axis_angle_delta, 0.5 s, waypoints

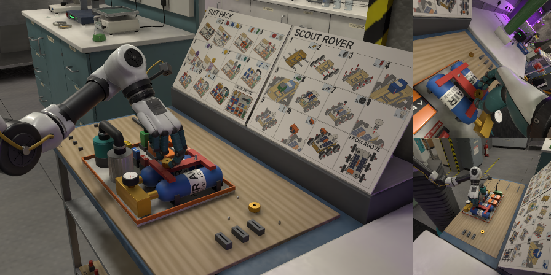R 476 -358 86, 0 0 -100, -26 -97 0, 30, tips 15 24 124, 24 69 125, 6 69 125, -10 40 64, -22 40 58. Base. Camera -265 -833 535, 81 41 -42, 45 -89 0

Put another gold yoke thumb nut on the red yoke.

position: -0.1 -0.1 1.7; rotation: 0.06 0.14 0.99 0.5; gripper: 3.1; thumb: 0.0 -0.2 0.0; index: 0.0 0.2 0.0; middle: 0.0 0.2 0.0; ring: 0.0 0.0 0.1; little: 0.1 0.0 0.1
base: 0.0 0.0 0.0
